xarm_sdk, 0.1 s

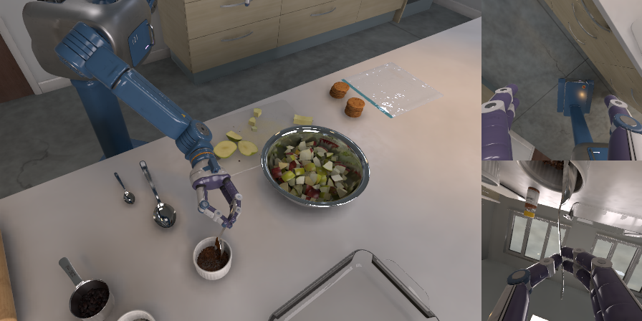R 691 -665 153, 58 -81 -11, 75 58 -32, 0, tips 0 -7 144, 12 6 146, -12 6 146. L 547 225 262, 0 0 -100, 0 -100 0, 126, tips 0 75 145, 12 -74 147, -12 -74 147. Camera 793 -1002 736, -14 65 -75, 97 23 1
right.set_servo_cartesian([691.0, -664.8, 152.9, -108.6, 70.4, -161.8])
right.set_gripper_position(0)
right.move_thumb(0.0, -7.4, 144.4)
right.move_index(11.5, 6.0, 145.9)
right.move_middle(-11.5, 6.0, 146.0)
left.set_servo_cartesian([547.1, 224.8, 262.4, -180.0, 0.2, 0.0])
left.set_gripper_position(850)
left.move_thumb(0.0, 75.2, 145.4)
left.move_index(11.5, -74.1, 146.5)
left.move_middle(-11.5, -74.1, 146.5)

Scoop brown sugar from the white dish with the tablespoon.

right.set_servo_cartesian([695.0, -662.8, 147.6, -107.7, 67.3, -159.7])
right.move_thumb(0.0, 20.7, 126.4)
right.move_index(11.5, -19.8, 130.1)
right.move_middle(-11.5, -20.0, 131.0)
left.set_servo_cartesian([546.9, 224.8, 262.5, -180.0, 0.1, 0.0])
